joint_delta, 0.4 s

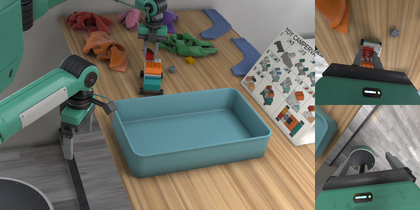R joints 104 48 -88 115 -76 97 -113, 505 -204 226, 0 0 -100, 0 -100 0, 110. L joints 89 83 -87 104 -89 91 -52, 493 529 114, 0 -1 -100, 96 28 -1, 30. Torso joints 575. Base. Camera 891 -1080 1025, -17 80 -57, 96 27 10

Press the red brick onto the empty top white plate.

L493505498503500486498490 B500500500
